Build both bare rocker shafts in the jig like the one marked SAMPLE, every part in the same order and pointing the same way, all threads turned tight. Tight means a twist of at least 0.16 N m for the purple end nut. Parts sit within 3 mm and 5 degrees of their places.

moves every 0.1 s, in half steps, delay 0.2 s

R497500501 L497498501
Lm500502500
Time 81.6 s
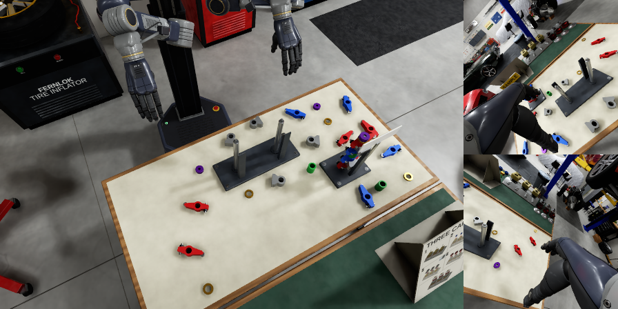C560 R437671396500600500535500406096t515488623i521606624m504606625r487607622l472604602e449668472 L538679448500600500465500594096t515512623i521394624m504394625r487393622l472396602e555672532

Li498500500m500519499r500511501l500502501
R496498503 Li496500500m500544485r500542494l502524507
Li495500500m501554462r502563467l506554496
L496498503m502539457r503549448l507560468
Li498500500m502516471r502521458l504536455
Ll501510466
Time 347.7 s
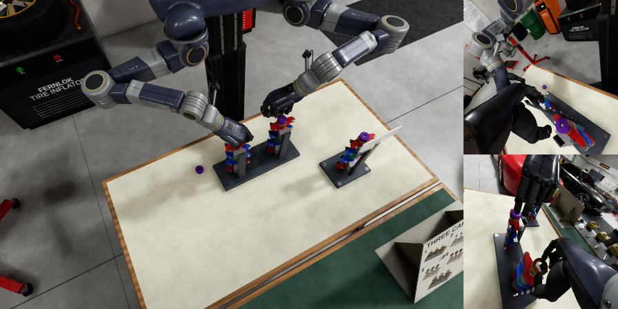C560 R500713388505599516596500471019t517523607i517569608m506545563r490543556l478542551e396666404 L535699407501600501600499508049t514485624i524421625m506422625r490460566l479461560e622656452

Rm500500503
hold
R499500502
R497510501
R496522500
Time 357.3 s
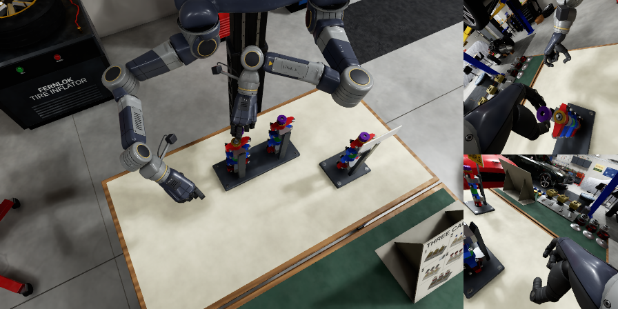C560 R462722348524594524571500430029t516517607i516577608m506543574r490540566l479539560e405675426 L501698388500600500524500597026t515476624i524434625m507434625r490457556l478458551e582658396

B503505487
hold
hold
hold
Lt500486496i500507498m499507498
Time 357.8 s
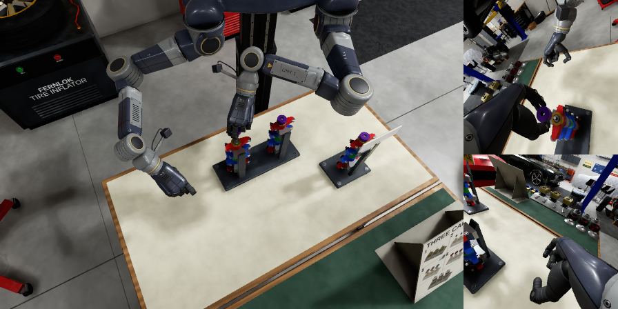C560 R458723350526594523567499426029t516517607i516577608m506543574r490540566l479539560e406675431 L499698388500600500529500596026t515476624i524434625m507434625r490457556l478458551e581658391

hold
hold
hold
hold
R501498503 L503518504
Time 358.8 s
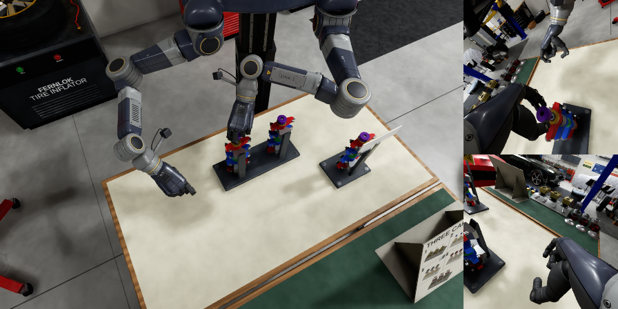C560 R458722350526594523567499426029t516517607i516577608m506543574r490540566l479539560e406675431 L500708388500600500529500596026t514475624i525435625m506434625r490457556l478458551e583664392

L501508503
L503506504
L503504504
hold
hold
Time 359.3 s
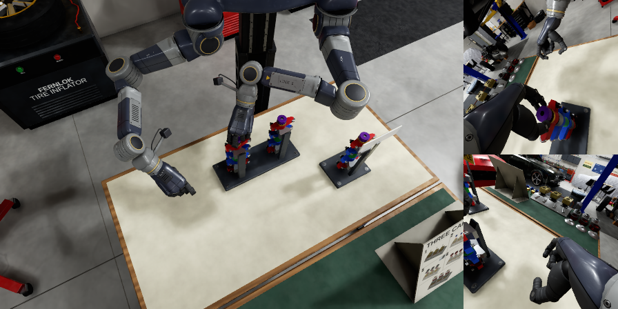C560 R458723350526594523567499426029t516517607i516577608m506543574r490540566l479539560e406675431 L499711388500600500529500596026t515475624i525434625m506434625r490457556l478458551e583665392

L504502502498522499500
L504502502498546499500
L505502503500566500500e569498508
L505502503502580501500
L505502503502588501500e570494516
L504502502500588500500
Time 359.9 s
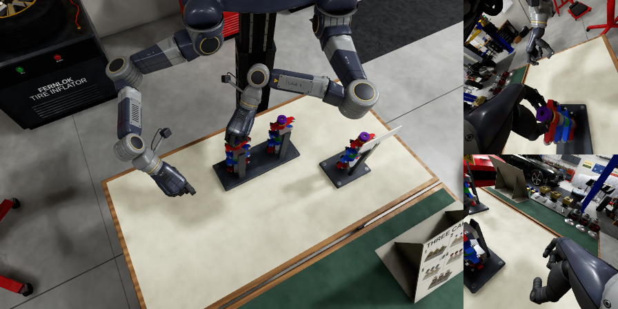C560 R458723350526594523567499426029t516517607i516577608m506543574r490540566l479539560e406675431 L499712388500600499556500583026t515475624i525434625m506435625r490457556l478458551e592665393

L504502502500584500500e531490508
L505502503500582500500
L505500503500582500500
L504500502502584501500
L504500502502578501500
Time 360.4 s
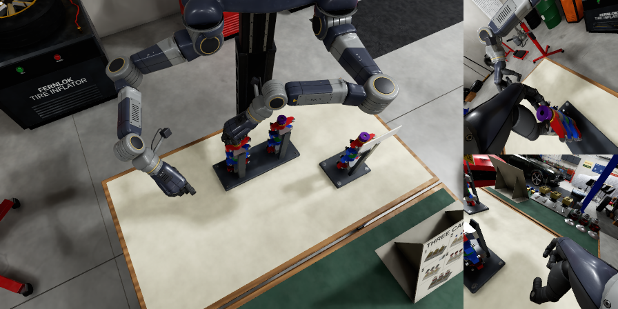C560 R458722350526594523567499426029t516517607i516577608m506543574r490540566l479539560e406675431 L499712388501600499599499510026t516474623i525433625m505434625r490457556l478458551e602665396

L505500503500568500500e458512491
L504500502500546500500
L504500502
hold
Lt500488498i498509498
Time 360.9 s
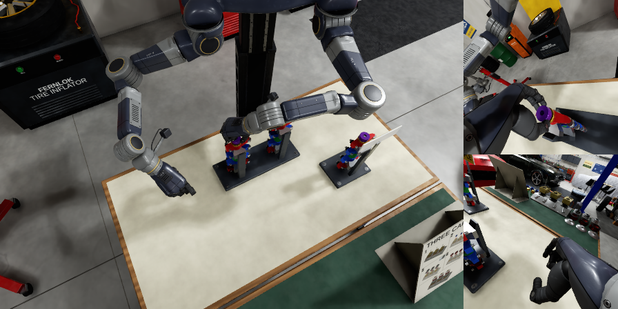C560 R458723350526594523567499426029t516517607i516577608m506543574r490540566l479539560e406675431 L499712388500600500589500455026t515474623i525433625m505434625r490457556l478458551e595669395

Lt500489498i498508498
L495500506t500495499i499503499m500503499
L483500512t500500499i500499500m500499500
L471500506498496499500t500500499i501497500m500497500
L461498493499490502500t500499499i501495500m500495500
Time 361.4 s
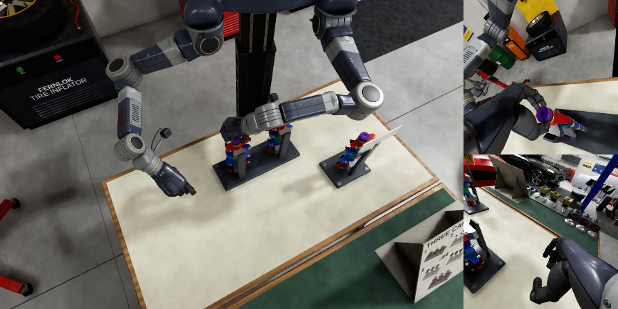C560 R458722350526594523567500426029t516517607i516577608m506543574r490540566l479539560e406675431 L498712389500600500589500455029t515479624i524435625m505435625r490457556l478458551e593669394

L456498495499486502500t499497499i501495500m500495500e468492494
L454500509500484500500t500501500i500490500m500489500r500501502l500501501e476490495
L467498528502484501500i499491500m500490500r500502506l501502505e484494497
L486498540501484503500t505500501m501493500r500501504l500501503e504496500
L509498542499482502500t508499501r500503504l500501505
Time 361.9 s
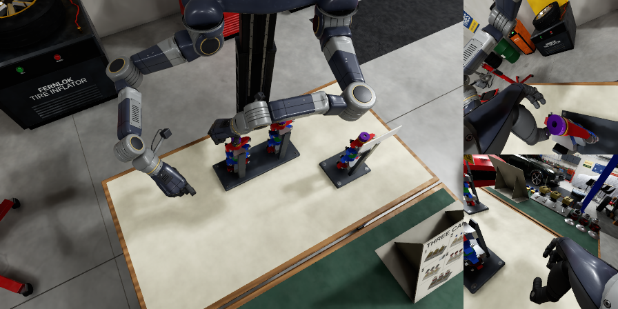C560 R458723350526594523567499426029t516517607i516577608m506543574r490540566l479539560e405675431 L488712388501600500594499466052t508489623i525423625m506422625r490458558l478459553e587667393

L529500538500482500500t513500501r500502504l500501504
L543500521503482499500t515506502i499499500
L549502494501482498500t515515502l501501502
L538506467500482500500t507519502r500500502
L515504454501482503500t501515500
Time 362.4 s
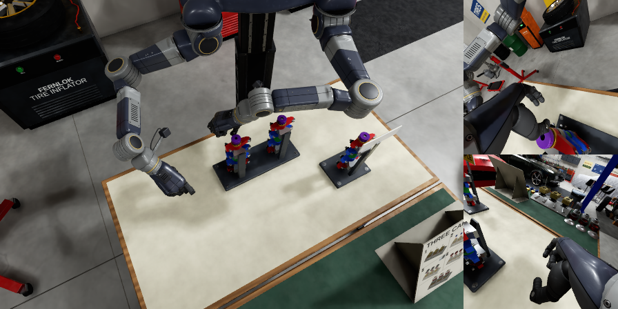C560 R458722351526594522567499426029t516517607i516577608m506543574r490540566l479539560e405675431 L493711394501600499598499480045t522480624i524420625m506420625r490461564l478461559e595666394

L490500460500482500500t497505500r500499501e493490497
L472498471498484499500t494496500
L464496492500484500500t494493500
L464498510500484500500t495491500
L475498526499484502500t500490500
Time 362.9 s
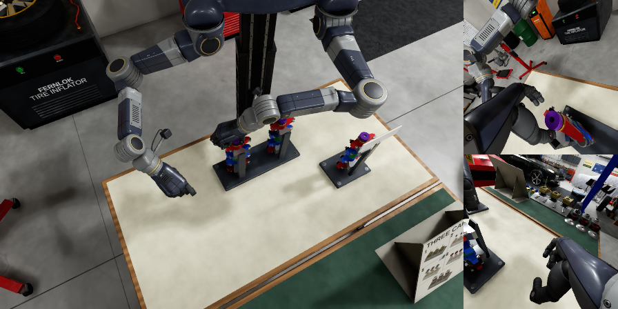C560 R458723350526594523567499426029t516517607i516577608m506543574r490540566l479539560e406675431 L491712384501600500600499496059t514494624i523420625m506420625r490460566l479461559e593665393

L488498539499484502500t505489500
L506500543502484501500t510492500e509484500
L527500541502484501500t514497501
L543502521500482500500t513507502
L549504494500482500500t509514503
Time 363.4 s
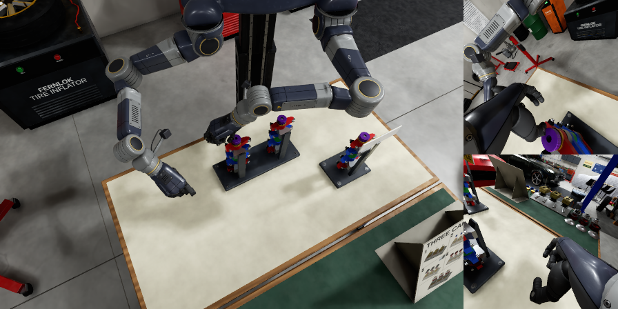C560 R458723350526594523567499426029t516517607i516577608m506543574r490540566l479539560e405675431 L488712389500600500600500508038t509473622i523420625m506420625r490460566l479461559e592662393

L539506470501482498500t502516502
L521504455501484498500t496515501
L497502454500484500500t492509500
L477500465499484502500t491502500
L466500488497484501500t493497500e467486491
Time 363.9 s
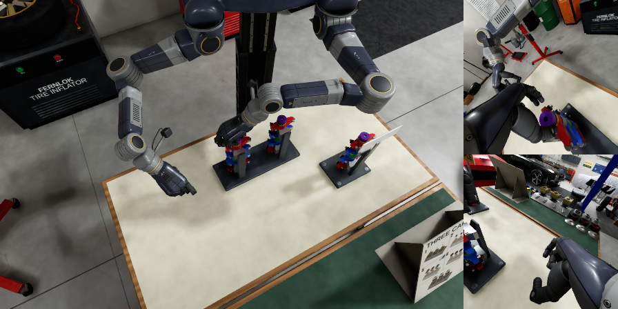C560 R459722350526594523567500426029t516517607i516577608m506543574r490540566l479539560e406675431 L495712384500600500597500526059t522494624i523420625m506420625r490460566l479461559e598661394

L464498510498484499500t496493500
L474496527500484500500t501491501
L487498541501484503500t507490501
L506500547501484503500t513491501
L526502543502484501500t515498502
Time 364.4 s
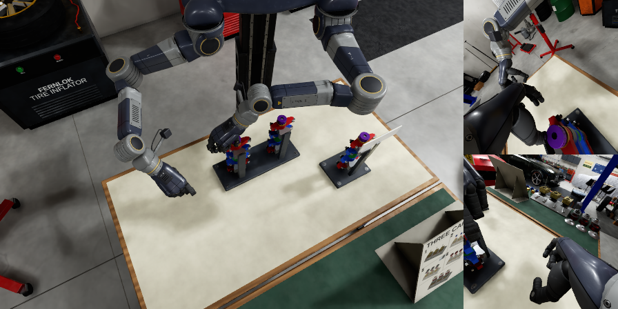C560 R458723350526594523567500426029t516517607i516577608m506543574r490540566l479539560e406675431 L488712383500600499592500539049t501484623i523420625m506420625r490460566l479461559e591658392

L542502529503482499500t515509503
L551506504501482498500t513519503
L546508478499482497500t506527503e526498506
L532508455499482497500t498528502e510496502
L506506450500482500500t492519501e492500498
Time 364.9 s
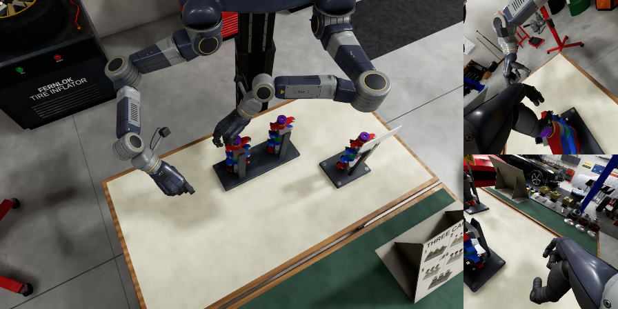C560 R458722351526594522567499426029t516517607i516577608m506543574r490540566l479539560e405675431 L495712387500600500585500552044t530479623i523420625m506420625r490460566l479461559e597658394

L481502460500484500500t490506500
L467500485498484499500t491497500
L463498509497484501500t494491500
L469498527499484502500t500488500
L484498543501484503500t509488501
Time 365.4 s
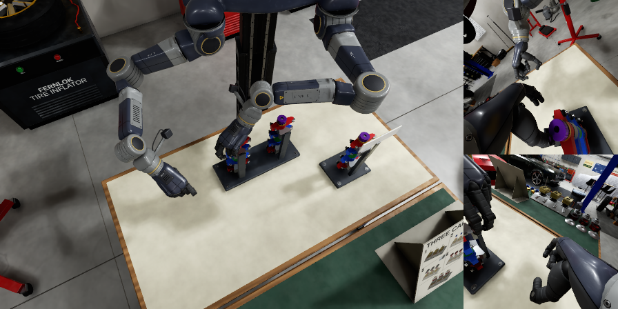C560 R459723350526594523567500426029t516517607i516577608m506543574r490540566l479539560e406675431 L493713378501600499576500565064t506499623i523420625m506420625r490460566l479461559e591657392

L501498549501484503500t516489502e487494498
L517498548501482503500t523492503
L528498535502482501500t527497503
L531500519502482501500t529503503
L524502496502482501500t528503502
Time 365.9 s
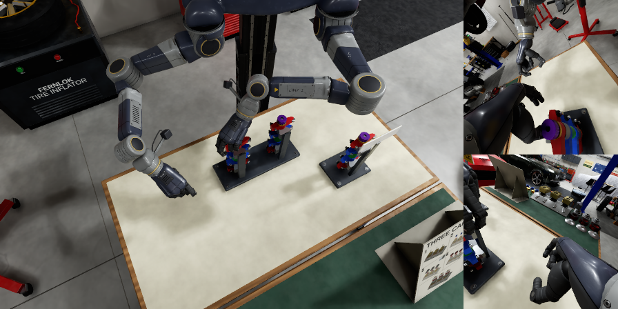C560 R458723350526594523567500426029t516517607i516577608m506543574r490540566l479539560e405675431 L496712383501600499566500575045t500480622i523420625m506420625r490460566l479461559e591656392

L510502474502482501500t523498500
L493500463500482500500t515495499
L477500465499482502500
L475500464499482502500t509483500e467496495
L482500463498482504500t508477499
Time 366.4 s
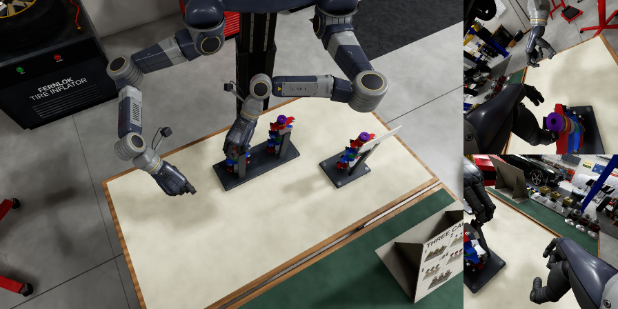C560 R458722351526594523567499426029t516517607i516577608m506543574r490540566l479539560e405675431 L499713379501600500556499583065t522500624i523420625m506420625r490460566l479461559e592657393

L504500486499482502500t510477499
L541498517498480499500t499492499
L550496544497482501500t490504501e527494504
L537498562499484502500t489508501
L504500562500484500500t492508500
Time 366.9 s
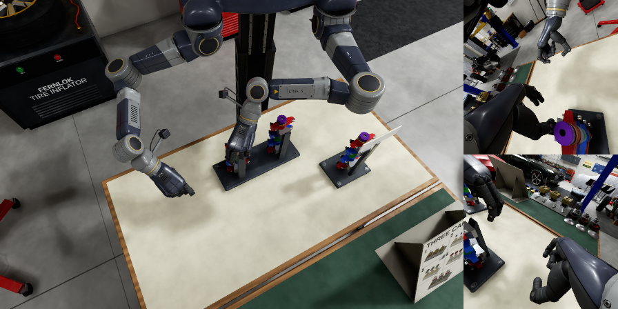C560 R457723350526594523567499426029t516517607i516577608m506543574r490540566l479539560e405675431 L502713377500600499540501592044t522479624i523420625m506420625r490460566l479461559e592656393

L473500553501484498500t496504500
L468500536501488498500
hold
hold
hold
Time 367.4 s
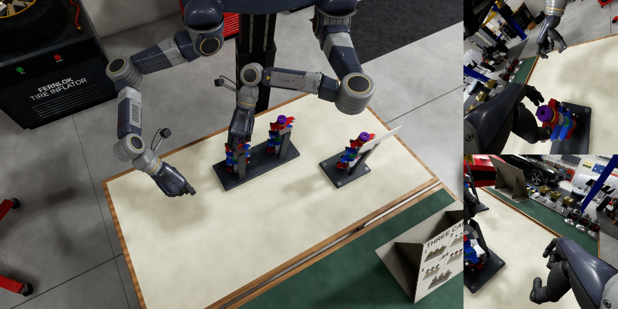C560 R457723350526594523567499426029t516517607i516577608m506543574r490540566l479539560e405676431 L499713388500600499529501596052t515487624i523420625m506420625r490460566l479461559e583658391

hold
L501500503
hold
L498502504
hold
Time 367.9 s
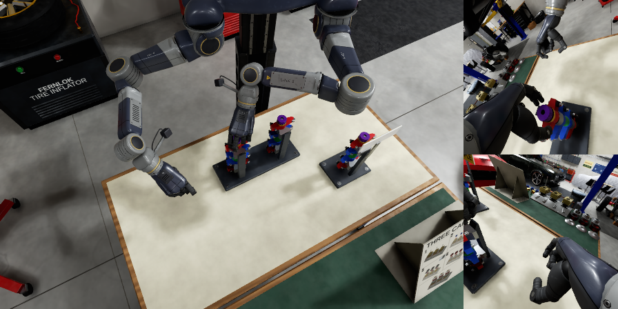C560 R458722350526594523567499426029t516517607i516577608m506543574r490540566l479539560e405675431 L500713388500600500530500596052t515487624i523420625m506420625r490460566l479461559e583658391

hold
L499496488
L495494473502500501500
L506494469e515490501
L518498471
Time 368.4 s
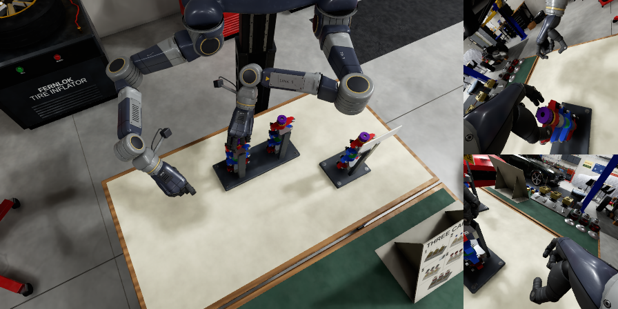C560 R458722350526594523567499426029t516517607i516577608m506543574r490540566l479539560e405675431 L499713386500600500530500596052t515487624i523420625m506420625r490460566l479461559e583658391

L516498466t500494500
L501498465t500491500
L481498469t502490500
L466498484t504490500
L461498504t506492500
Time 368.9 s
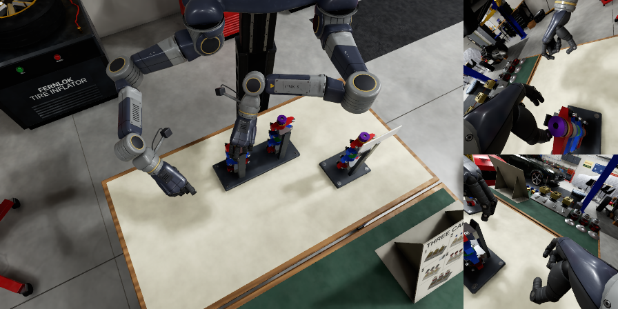C560 R458722350526594523567500426029t516517607i516577608m506543574r490540566l479539560e406675431 L500713377500600501530499596054t511489624i523420625m506420625r490460566l479461559e586657392

L464500525t507497500
L479500539t507502500e471498500
L498500546t505507501e489494499
L519500540t502510501
L533502529t498513501
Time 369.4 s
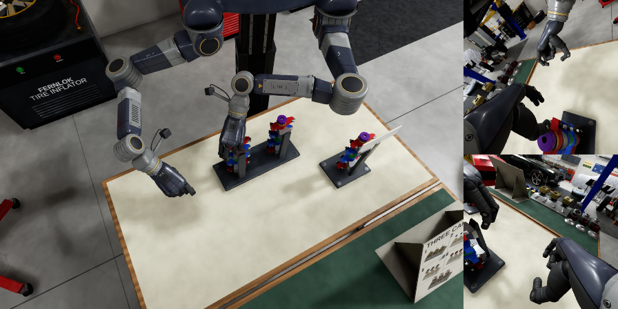C560 R458723350526594523567499426029t516517607i516577608m506543574r490540566l479539560e405675431 L493712381500600500530500596040t520475623i523420625m506420625r490460566l479461559e579657391

L541504511t494513501
L544502492t492510500
L533500473t491504500
L521500466t490498500
L519500474t494494500e528496502
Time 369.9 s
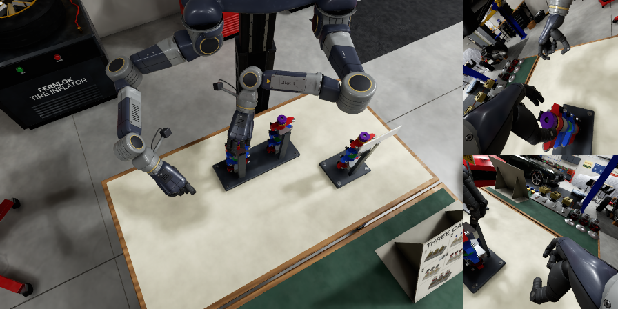C560 R458722351526594523567499426029t516517607i516577608m506543574r490540566l479539560e405675431 L501713382500600500529500596060t517495624i523420625m506420625r490460566l479461559e586657392

L525500490t497493500e527496504
L518498522t502495500e517496501
L504498548e492498498
L481498553t503498500
L467498542
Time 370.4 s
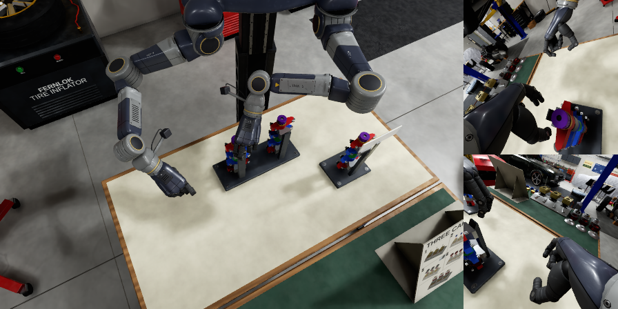C560 R458723350526594523567499426029t516517607i516577608m506543574r490540566l479539560e406676431 L505713383500600500530500596052t513487624i523420625m506420625r490460566l479461559e590657392

L475500524
L491500509
hold
hold
hold
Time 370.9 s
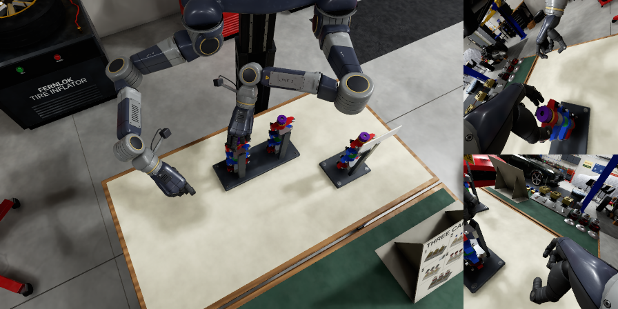C560 R458723350526594523567499426029t516517607i516577608m506543574r490540566l479539560e405675431 L499713388500600500530500596051t515486624i523420625m506420625r490460566l479461559e583657391

hold
L501498503
hold
L504498502
hold
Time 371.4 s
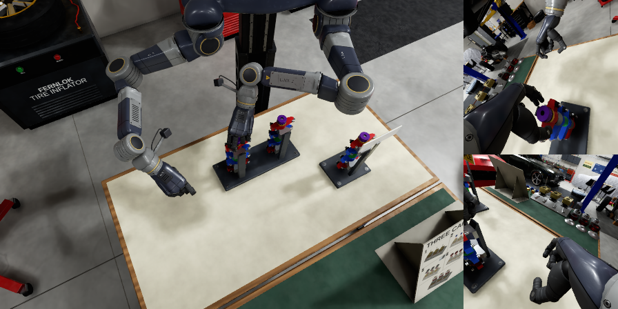C560 R458723350526594523567499426029t516517607i516577608m506543574r490540566l479539560e405675431 L499713388500600500530500596051t515486624i523420625m506420625r490460566l479461559e583657391

hold
hold
Lt500495500i500505500m500505500
L499500502
Lm500505500
Lt500496500i500504500m500505500
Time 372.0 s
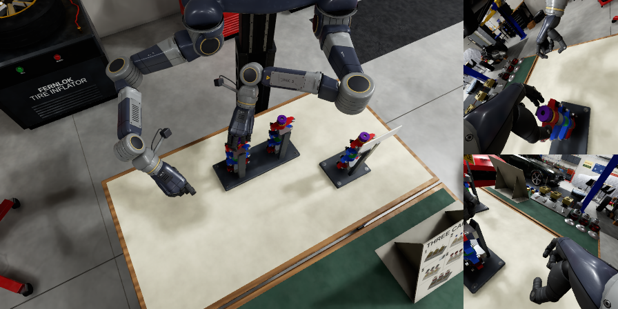C560 R458722350526594523567499426029t516517607i516577608m506543574r490540566l479539560e405675431 L500713388500600500530500596044t515483624i523424625m506424625r490460566l479461559e583657391

Li500504500m500505500
Lt500497500i500504500m500505500
Lt500496500i500504500m500505500
Li500504500m500505500
Lt500496500i500504500m500505500
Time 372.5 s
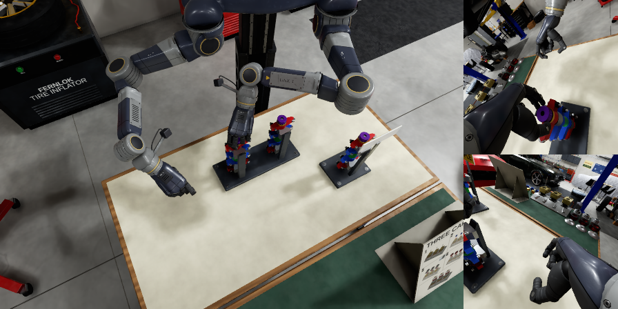C560 R458722350526594523567499426029t516517607i516577608m506543574r490540566l479539560e405675431 L499713388500600500530500596034t515479624i523429625m506431625r490460566l479461559e583657391

Lt500501500i500504500m500499500
Li500504500m500499500
L503500504497504501500t501487497i500504499m500507497r500500499
L503500504497524501500t502477494i499509497m499512496r500500497l500500498
L503498504500548500500t501484496i499506498m499508497l501500497e548496505
L503498504501572498500t501482496i499508498m500509497r500500497
L501500503500586500500t501479494i499510497m500511496r500500497l501499497e571494514
